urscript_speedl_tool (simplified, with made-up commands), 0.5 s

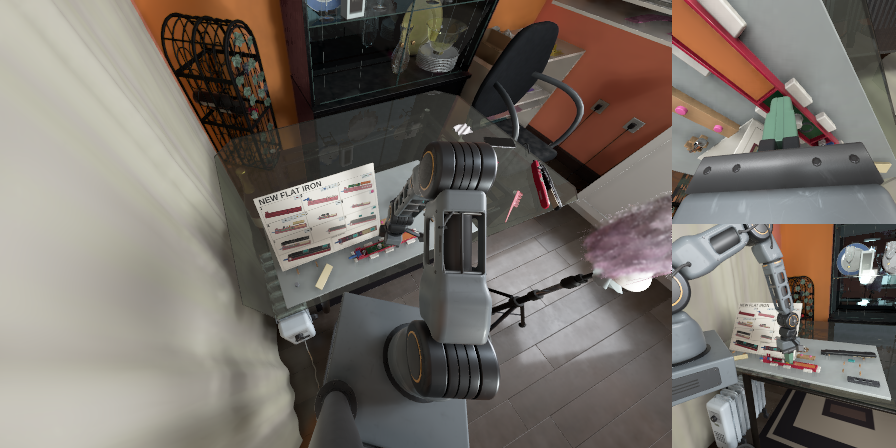R 202 784 409, -1 100 0, -13 0 -99, 0. Base. Head 12 58. Camera 828, 0 85 53, 100 0 0

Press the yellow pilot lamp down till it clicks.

speedl(in_tool([0.000, 0.000, -0.018, 0.00, 0.00, 0.00]), a=5)
rq_move(255)
set_base([0.000, 0.000, 0.000])
set_head([0.00, 0.00])
